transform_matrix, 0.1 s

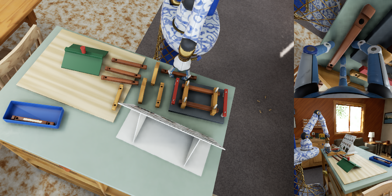R 343 -32 18, -5 1 -100, 98 -17 -5, 50, tips 0 -33 147, 29 17 147, -29 17 147. Base. Camera 1100 -248 1022, -51 4 -86, -4 100 7
matrix: 0.174 0.984 -0.047 0.343 0.985 -0.173 0.012 -0.032 0.003 -0.048 -0.999 0.018; gripper: 0.050; thumb: 0.000 -0.033 0.147; index: 0.029 0.017 0.147; middle: -0.029 0.017 0.147
base: 0.000 0.000 0.000

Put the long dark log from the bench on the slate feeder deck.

matrix: 0.174 0.984 -0.047 0.343 0.985 -0.173 0.012 -0.032 0.004 -0.048 -0.999 0.018; gripper: 0.047; thumb: 0.000 -0.028 0.148; index: 0.025 0.015 0.147; middle: -0.026 0.015 0.147
